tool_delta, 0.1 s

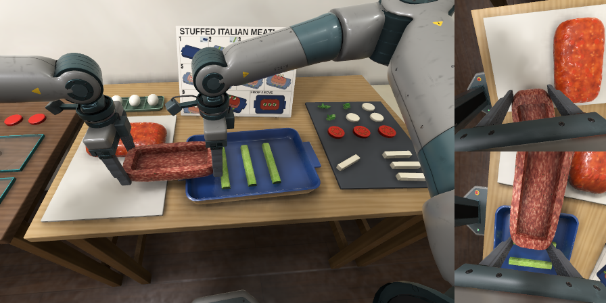R -28 472 375, 0 100 0, -10 0 99, 88. L -265 471 350, 0 100 0, -11 0 99, 92. Base. Head -9 49. Camera 545, 0 76 65, 100 0 0

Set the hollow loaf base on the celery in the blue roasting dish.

R502500498500501499498 L497500497500499501497 B501440501
